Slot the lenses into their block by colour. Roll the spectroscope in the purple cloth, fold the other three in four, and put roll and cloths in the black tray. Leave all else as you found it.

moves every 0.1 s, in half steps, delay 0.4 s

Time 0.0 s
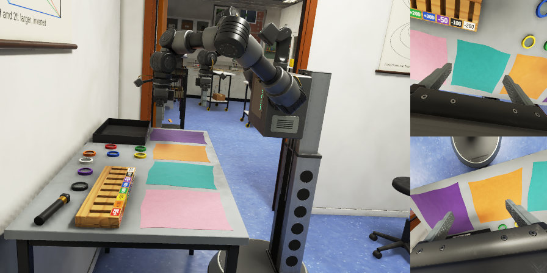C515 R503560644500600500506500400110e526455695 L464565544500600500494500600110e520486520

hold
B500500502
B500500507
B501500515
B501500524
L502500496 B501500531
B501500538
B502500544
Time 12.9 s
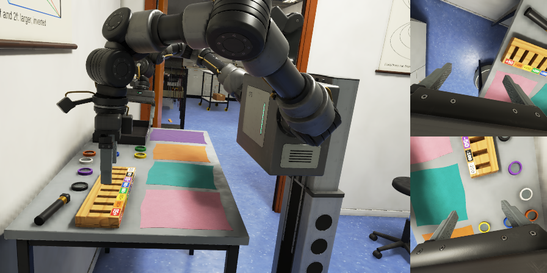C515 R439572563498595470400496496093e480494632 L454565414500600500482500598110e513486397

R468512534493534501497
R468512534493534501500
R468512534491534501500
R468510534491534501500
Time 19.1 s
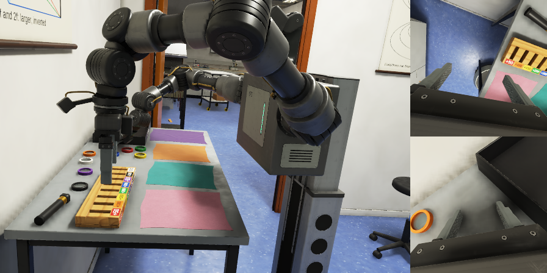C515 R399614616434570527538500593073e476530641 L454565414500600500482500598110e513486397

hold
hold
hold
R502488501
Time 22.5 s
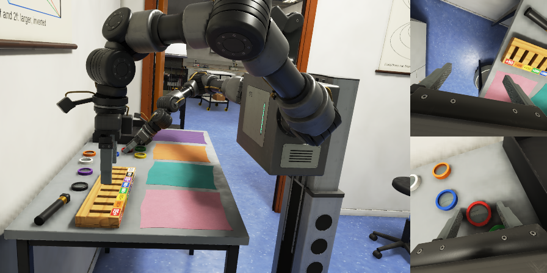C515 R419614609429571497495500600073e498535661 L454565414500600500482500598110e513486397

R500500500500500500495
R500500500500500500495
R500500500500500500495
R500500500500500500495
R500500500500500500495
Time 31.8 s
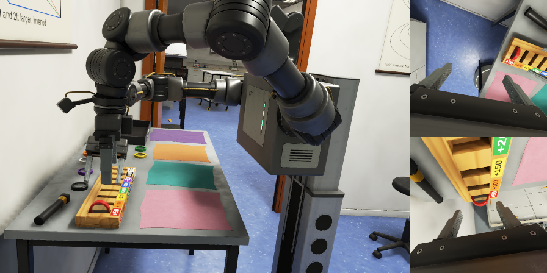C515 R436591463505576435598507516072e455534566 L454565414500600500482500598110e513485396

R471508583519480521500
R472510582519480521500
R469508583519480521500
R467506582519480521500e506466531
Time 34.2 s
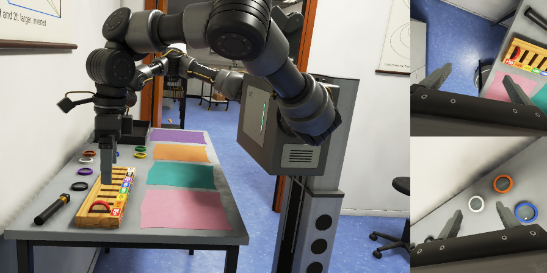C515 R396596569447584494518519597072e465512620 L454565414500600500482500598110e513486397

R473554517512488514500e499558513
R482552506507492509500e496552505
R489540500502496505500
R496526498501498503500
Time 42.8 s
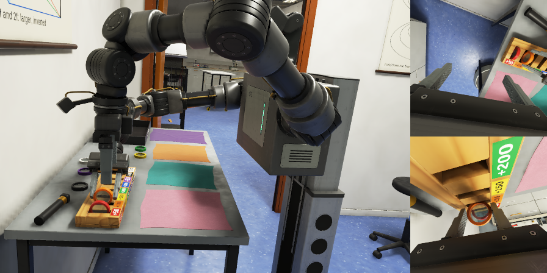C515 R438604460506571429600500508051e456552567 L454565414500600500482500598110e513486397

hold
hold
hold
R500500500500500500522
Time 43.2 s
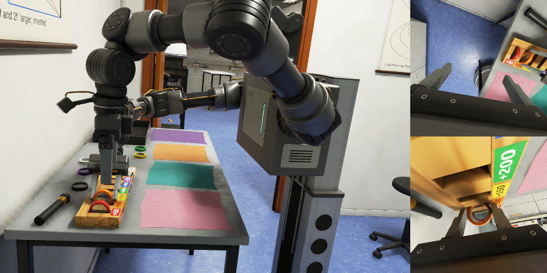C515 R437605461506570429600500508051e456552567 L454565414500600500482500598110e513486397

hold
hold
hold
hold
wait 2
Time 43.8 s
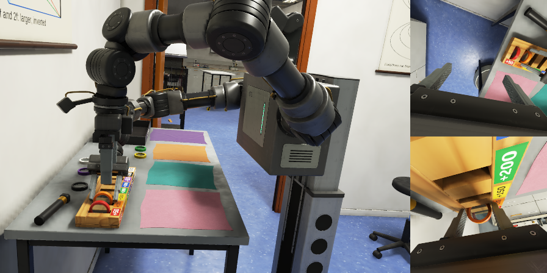C515 R437605461506571429600500508061e456553567 L454565414500600500482500598110e513486397

hold
hold
R501484507
R500468515
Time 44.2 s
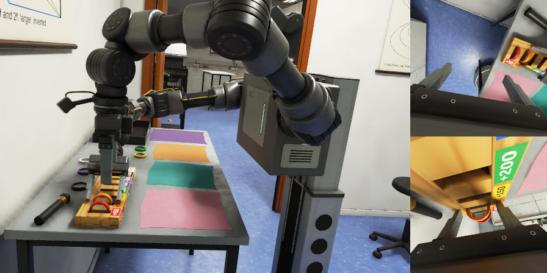C515 R437605461506571429600500508073e456553567 L454565414500600500482500598110e513486397

R496452531503496503500
R492446544506492507500
R488448558508490512500
R490458570511486515500
R491470577514482519500
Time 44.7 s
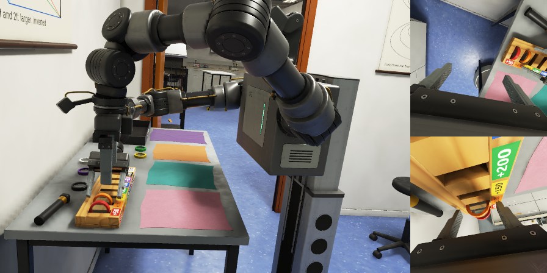C515 R437602462506571429600500508073e456551569 L454565414500600500482500598110e513486397

R495482578516480520500
R501494579516478520500
R505502576517478522500e499466549
R507508577517480522500e504470547
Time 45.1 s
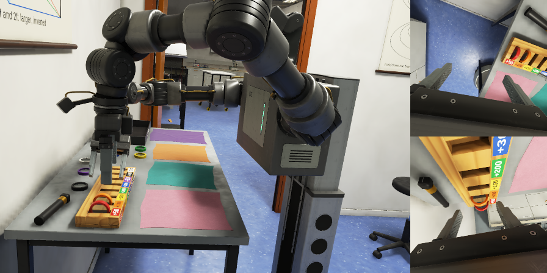C515 R435591474505575434598508516073e454541578 L454565414500600500482500598110e513486397

R506508574517480522500e505474544
R506508574517480522500e506478546
R506506574517478522500e509474541
R506506574517478522500e510476543
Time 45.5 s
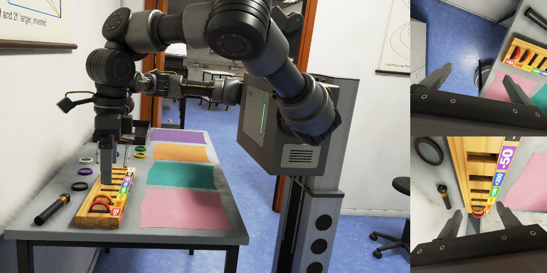C515 R435590491502583444592520532073e454534588 L454565414500600500482500598110e513486397

R506506574517480520500e510484543
R506506574517480520500e512482544
R506506574517480522500
R505506576517480522500
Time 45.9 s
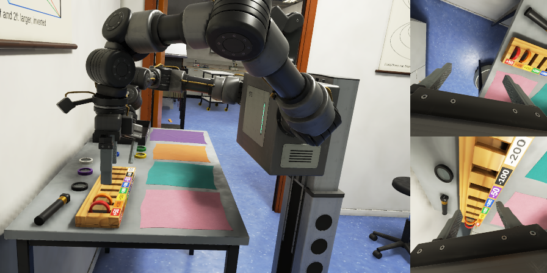C515 R437591507495589454582530549073e455528598 L454565414500600500482500598110e513486397

R506504574517478522500
R506506574517478522500
R504504573517480522500
R504504573517480522500e523474542
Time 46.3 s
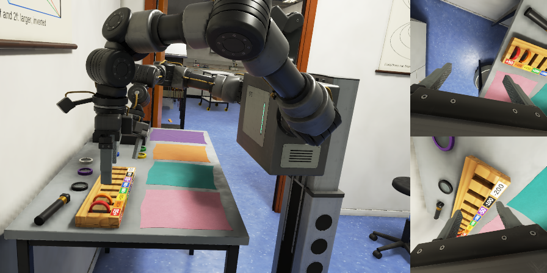C515 R438593523486592464567536565073e458524608 L454565414500600500482500598110e513486397

R504506573517480522500e526472546
R506504572517480522500e527486548
R506504574517480522500
R504504573517480522500
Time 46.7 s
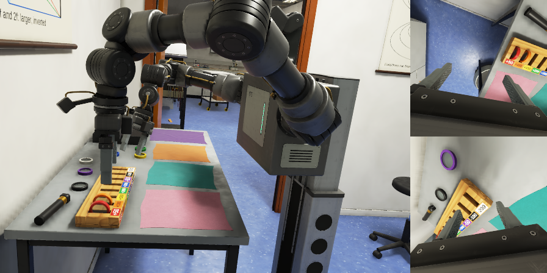C515 R439594540475593472550537579073e462523618 L454565414500600500482500598110e513486397

R504504573517480522500
R504504573517480522500
R504502573517478522500
R504502571517480522500
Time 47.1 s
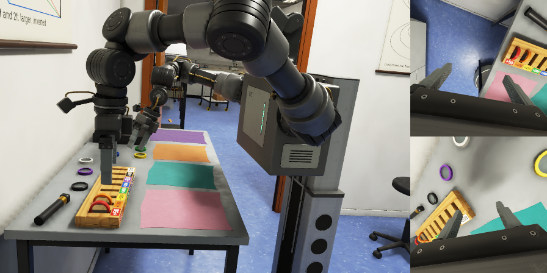C515 R440595555463591479531533589073e468520629 L454565414500600500482500598110e513486397

R504504571517480522500
R503506571517480522500
R500506565515480521500
R495518552515480521500
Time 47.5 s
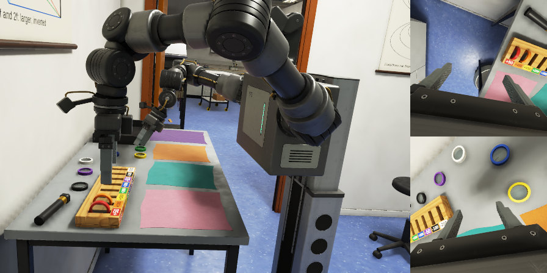C515 R441595571452586483511525596073e477523642 L454565414500600500482500598110e513486397

R488532538515480521500
R482546523514484519500
R481554509512488514500
R486550503507492509500
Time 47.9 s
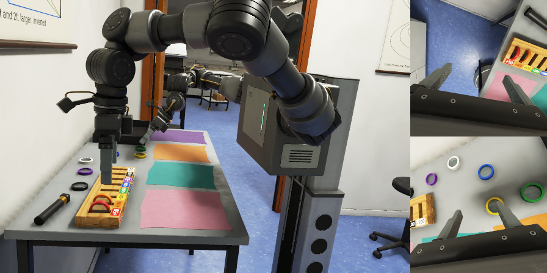C515 R441596586440579485493514599073e491530656 L454565414500600500482500598110e513486397

R491540501502494505500
R496526498
R502516496
R502510496
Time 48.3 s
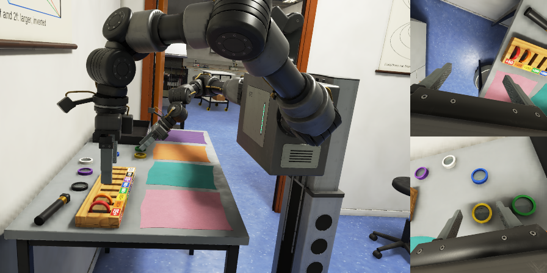C515 R438606592432572485480502598073e501539663 L454565415500600500482500598110e513486397

R501508498
R498506499
R500502500
hold
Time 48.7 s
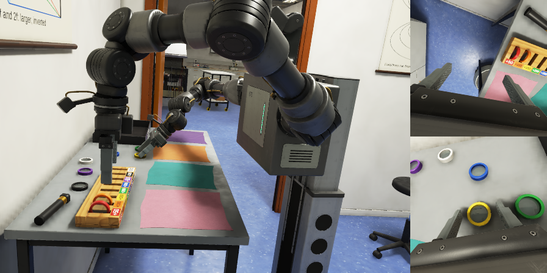C515 R437612592431571484478500597073e503542664 L454565415500600500482500598110e513486397

hold
R500500500500500500495
hold
hold
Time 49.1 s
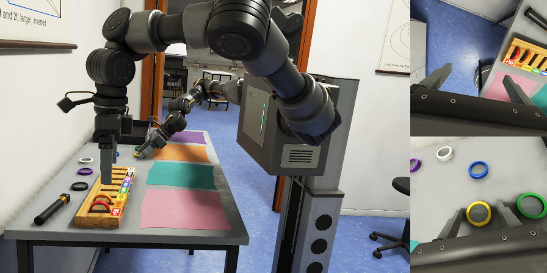C515 R437613592431571484477500597073e503543664 L454565414500600500482500598110e513486397

R500500500500500500495
hold
R501500498500500500495
hold
R500500500500500500495
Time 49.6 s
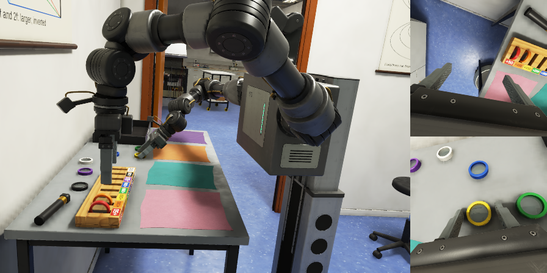C515 R437613592431571484477500597068e503543664 L454565414500600500482500598110e513486397

hold
R500500500500500500495
hold
R500498500500500500495
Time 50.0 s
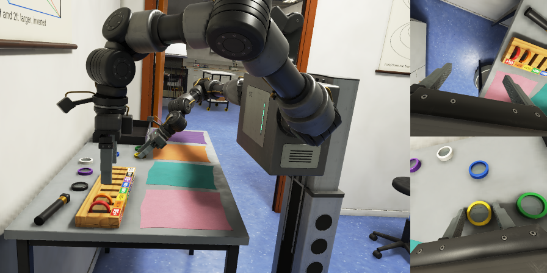C515 R437613592431571484477500597058e503543663 L454565414500600500482500598110e513486397

hold
hold
hold
hold
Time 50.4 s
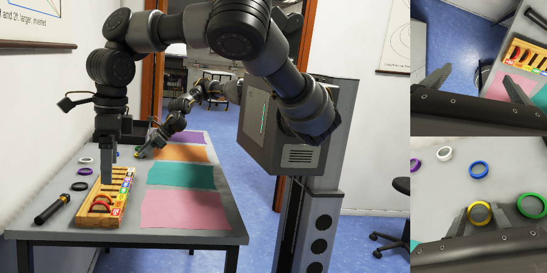C515 R437613592431571484477500597051e503543663 L454565414500600500482500598110e513486397

R503484499
R503464497
R505444493498504495500
R508434486493508491500e467452481
R508432477491512485500e450448470
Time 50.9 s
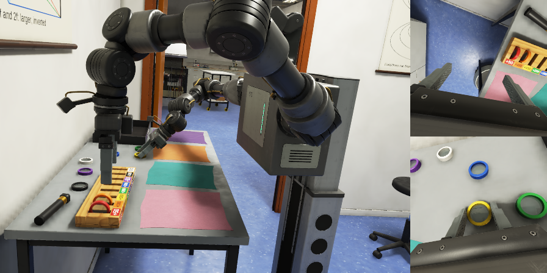C515 R437613592431571484477500597050e503543663 L454565414500600500482500598110e513486397

R510436467490516483500e436444456
R510452456487520479500
R507468449486522477500e431440438
R502484440486522477500e433442432
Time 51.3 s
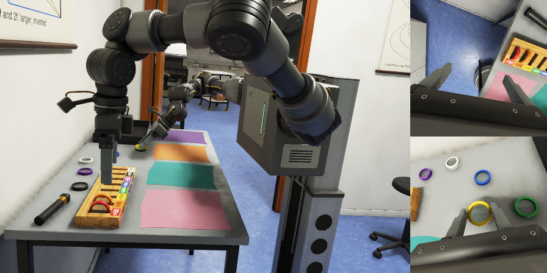C515 R439601590434573483481505598050e500537662 L454565414500600500482500598110e513486397

R499494436486522477500e441450434
R500500433484522476500e449454435
R500500433483520478500e459462439
R500500435483520478500e465474444
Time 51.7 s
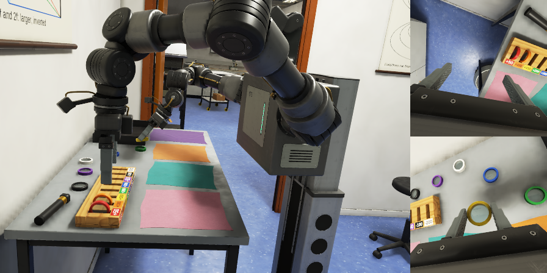C515 R440592580443581484497517599050e486525652 L454565414500600500482500598110e513486397

R500498435483520478500
R500498435483520478500
R498500432483520478500
R498500432483520478500
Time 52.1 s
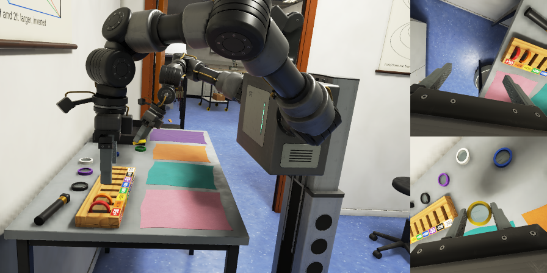C515 R440592566455588483516527595050e475515637 L454565414500600500482500598110e513485397

R498498432485520479500
R500498433485520479500
R500496433483520478500
R498496432483520480500e483504463
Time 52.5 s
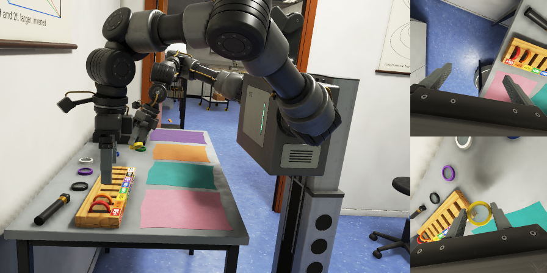C515 R439591551467592478536534587050e468513626 L454565414500600500482500598110e513486397

R498498434483522478500e483506463
R498498432483520478500e483512463
R498496432483520478500
R498498432483520478500
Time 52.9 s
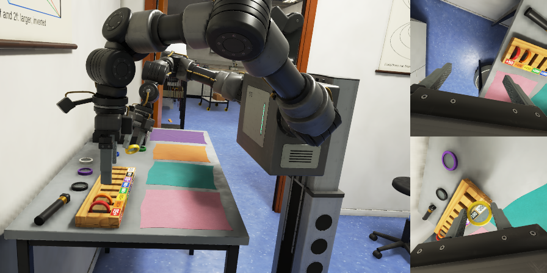C515 R439591537479593471554536576050e463514617 L454565414500600500482500598110e513486397

R498496432483520480500
R498496432484520480500
R498496432483522478500
R498496432483522478500
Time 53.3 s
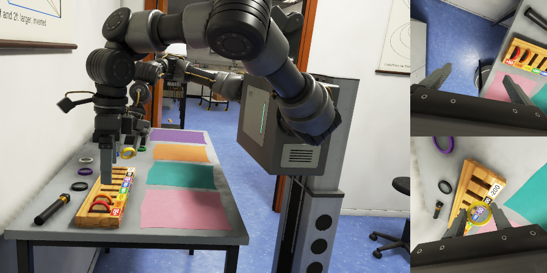C515 R438590522489592462571534562050e459517608 L454565414500600500482500598110e513486397

R498496432483520478500
R496494433483520478500
R496496433483520478500e493524465
R497496431484520480500e494522463
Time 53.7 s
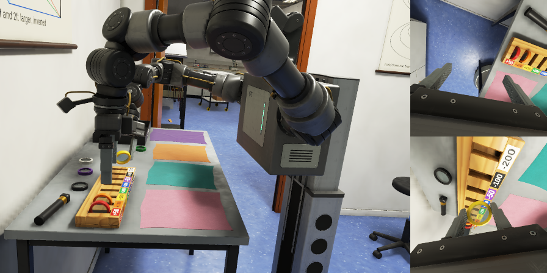C515 R438590507497588452585527546050e456522600 L454565414500600500482500598110e513486397

R498498432484520480500
R498508432485520479500
R500518435484518480500
R500534444487516484500
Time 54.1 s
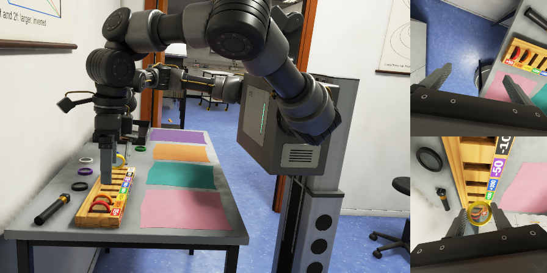C515 R437589492504582442594517530050e454527592 L454565414500600500482500598110e513486397

R501542457490514487500
R501542472492508492500
R502536486
R501520494498502499500
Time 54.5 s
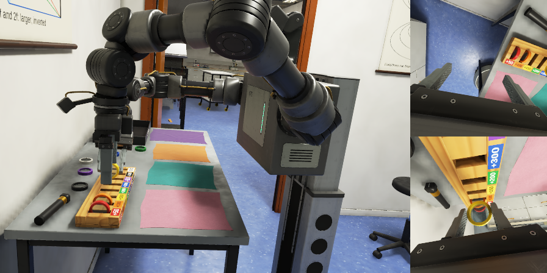C515 R437592477507574433599504515050e454535583 L454565414500600500482500598110e513485396

hold
hold
R502500501
hold
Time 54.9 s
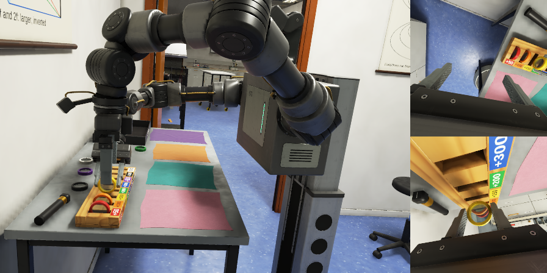C515 R437600472507571430600500510050e454545579 L454565414500600500482500598110e513485396

R499502502
R499506502
R500508500
R500506500
R500506500
R502506501
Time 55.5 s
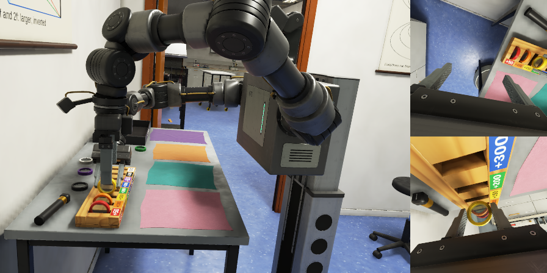C515 R437601472506571429600500509050e454545579 L454565414500600500482500598110e513485396

R502506501
R500504500
R500504500
R500506500
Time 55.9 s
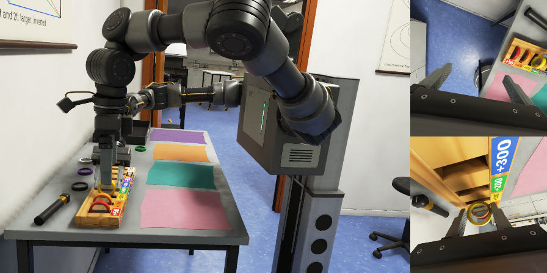C515 R437602472506571430600500509050e454546579 L454565414500600500482500598110e513485396

R500506500
R500506500
R500506500
R500506500
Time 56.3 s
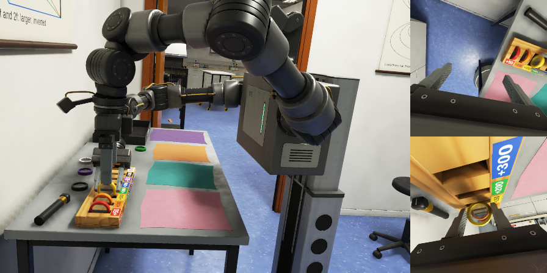C515 R437603472507571430600500509050e454547579 L454565414500600500482500598110e513485396

hold
hold
R502500501502500501522
hold
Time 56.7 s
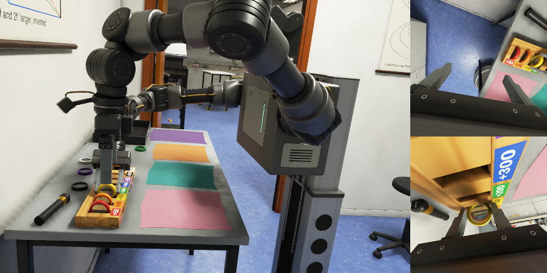C515 R437605472506571429600500509050e455548579 L454565414500600500482500598110e513485396

hold
R500500500
hold
hold
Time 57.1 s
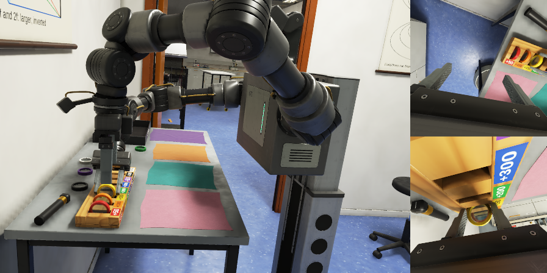C515 R437605472506571430600500509054e455548579 L454565414500600500482500598110e513485396

hold
hold
hold
R499484506
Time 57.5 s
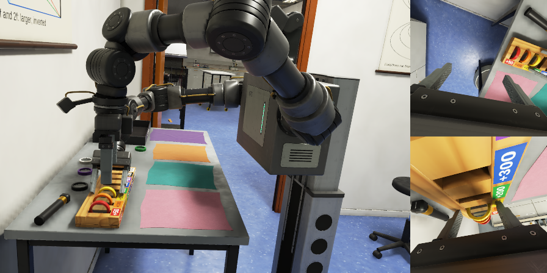C515 R437605472506571430600500509072e454548578 L454565414500600500482500598110e513485396

R499468517e495472517
R496452531503496503500
R494446545507494505500
R491448563509492508500
R489456576514488513500
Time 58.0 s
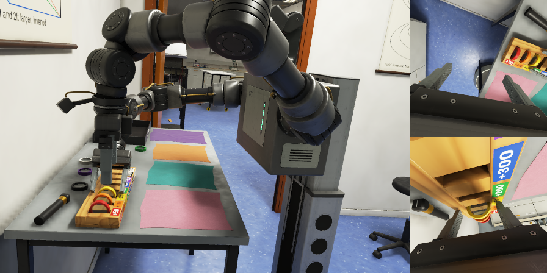C515 R436603473506571430600500509072e454548579 L454566414500600500482500598110e513485396

R490470585517486516500
R495484589521484518500
R498498592523482518500
R501504594522482520500e512458544
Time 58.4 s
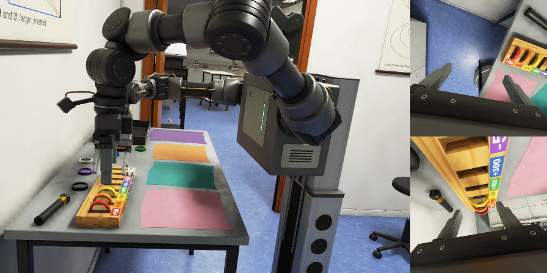C515 R435593484506575434599505514072e454538586 L454565414500600500482500598110e513486397

R503508595522482520500
R503508595524482519500
R505510596524482519500
R506508594524482521500
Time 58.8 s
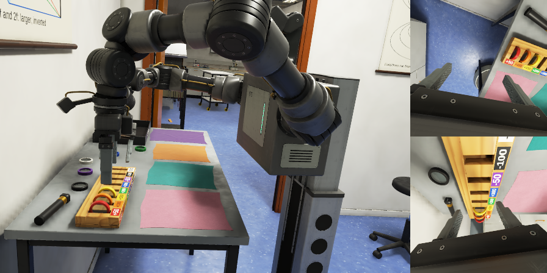C515 R434590504502585447595515527072e455528597 L454565414500600500482500598110e513486397

R503508595524482521500
R504508593523482518500e520474541
R503506595523482518500
R503506595524482519500
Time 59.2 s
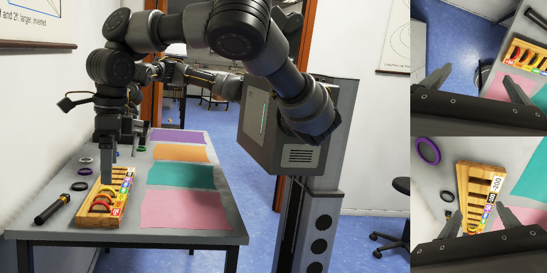C515 R435592524495592462587523543072e458521607 L454565414500600500482500598110e513486397

R504506593524482521500
R501506594524482521500
R501506594523482518500e529482545
R503506595523482518500e533470540
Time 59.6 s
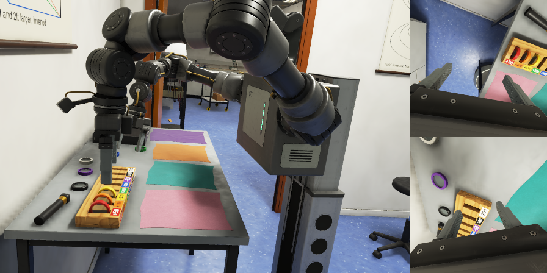C515 R436593545485596476577526558072e463516617 L454565414500600500482500598110e513486397

R504504593522482520500
R502502592524482521500
R502504592524484521500e535492545
R500504591522484520500e541494548
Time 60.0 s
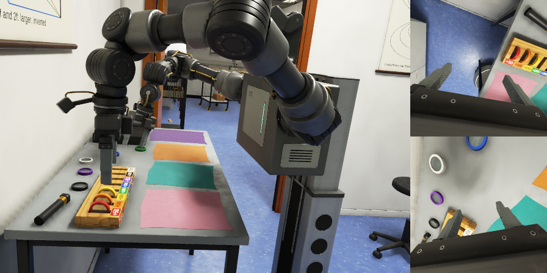C515 R436595565473596490564526573072e469513627 L454565414500600500482500598110e513486396

R502504592522482520500e547510557
R502504592524482519500e550526562
R501504590524484521500e552536561
R500508587522482520500
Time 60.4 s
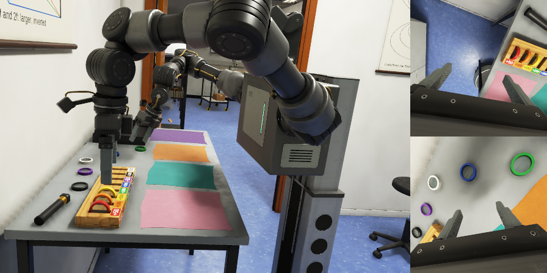C515 R437595585458591502550521584072e477511638 L454565414500600500482500598110e513486397

R492518575522482520500
R485530561521484518500
R480546542517488516500
R481554524514490513500
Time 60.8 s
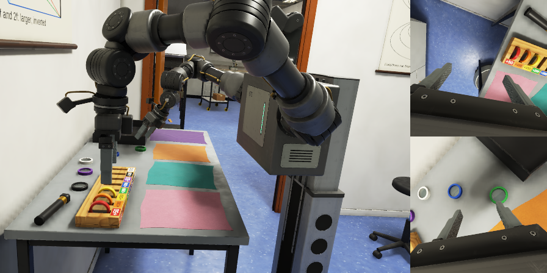C515 R437596605445583510535512593072e488516651 L454565414500600500482500598110e513486397

R486550512509494508500
R491540505505496504500
R496526500
R499514497
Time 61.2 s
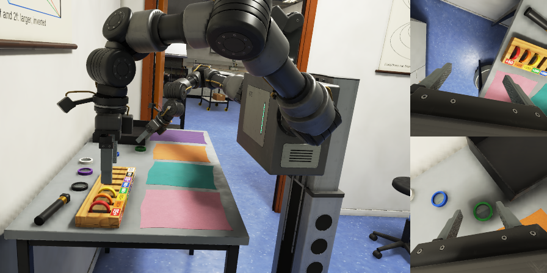C515 R434604617434574514524502597072e499527661 L454565414500600500482500598110e513486396

R502510496e504514500
R501510498
R500506500
hold
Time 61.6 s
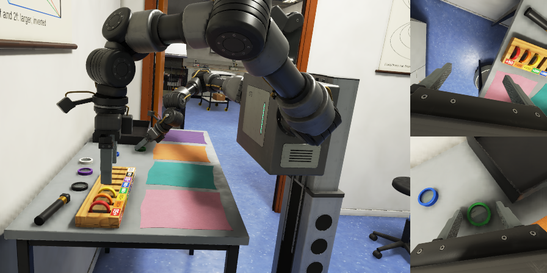C515 R433612618432571516521499598072e500533662 L454565414500600500482500598110e513486396

hold
R501500498500500500495
hold
hold
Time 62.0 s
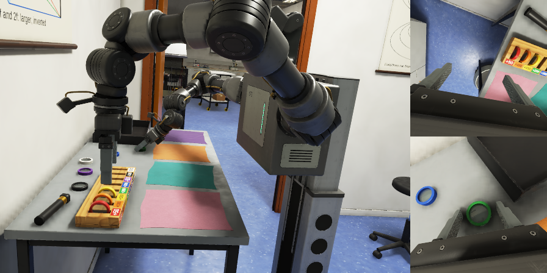C515 R433613618431571515521499598072e501535663 L454565414500600500482500598110e513486397

R500500500500500500495
hold
R500500500500500500495
hold
R500500500500500500495
